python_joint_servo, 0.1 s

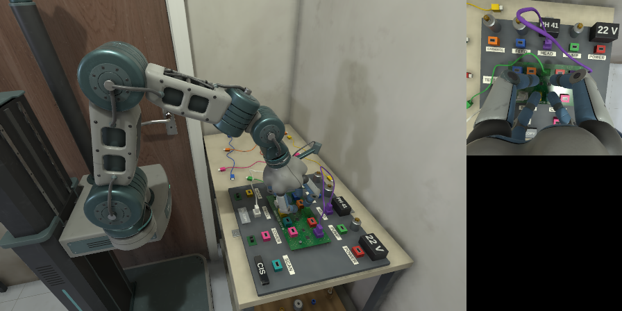R joints 73 -72 9 116 -1 34 130, 538 -161 85, 37 1 -93, -60 -76 -25, 30, tips 0 -27 157, 28 0 157, 0 22 156, -23 0 156. Torso joints 543. Base. Camera 295 -598 562, 14 82 -56, 98 -20 -5
arm.servo_j([1.271, -1.249, 0.149, 2.017, -0.023, 0.594, 2.277])
arm.gripper.move(0.030)
arm.move_thumb(0.000, -0.027, 0.157)
arm.move_index(0.028, 0.000, 0.157)
arm.move_middle(0.000, 0.022, 0.156)
arm.move_ring(-0.023, 0.000, 0.156)
torso.move(0.543)
base.move(0.000, 0.000, 0.000)

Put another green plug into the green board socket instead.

arm.servo_j([1.251, -1.244, 0.130, 1.975, -0.030, 0.705, 1.937])
arm.gripper.move(0.035)
arm.move_index(0.027, 0.000, 0.158)
arm.move_middle(0.000, 0.026, 0.157)
arm.move_ring(-0.026, 0.000, 0.157)
